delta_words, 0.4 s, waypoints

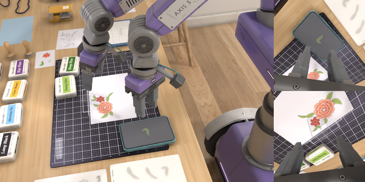R -166 626 726, -20 98 7, -33 0 -94, 69. L -6 604 575, -1 100 0, -69 0 -72, 36. Camera 1487, -3 69 72, 100 5 0

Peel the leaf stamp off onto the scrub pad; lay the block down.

R right 1 up 8 away 1 tipaway 0 L right 0
